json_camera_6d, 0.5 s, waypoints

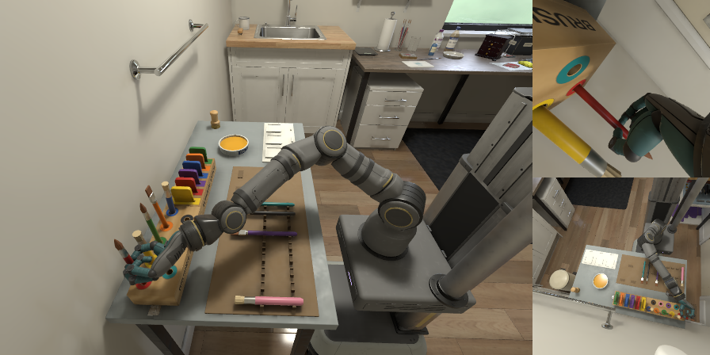R -273 165 478, -100 0 2, -2 65 -76, 2, tips 14 28 90, 15 47 92, 5 38 53. Base. Camera 577, 1 -75 -66
{"arm": {"position": [-0.273, 0.165, 0.478], "rotation": [0.014, 0.760, 0.649, -0.017, 0.649, -0.760], "gripper": 0.002, "thumb": [0.014, 0.028, 0.090], "index": [0.015, 0.047, 0.092], "middle": [0.005, 0.038, 0.053]}, "base": [0.000, 0.000, 0.000]}

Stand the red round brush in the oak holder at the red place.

{"arm": {"position": [-0.273, 0.176, 0.490], "rotation": [0.020, 0.763, 0.646, -0.017, 0.646, -0.763], "gripper": 0.000, "thumb": [0.015, 0.034, 0.088], "index": [0.016, 0.041, 0.088], "middle": [0.005, 0.038, 0.053]}, "base": [0.000, 0.000, 0.000]}
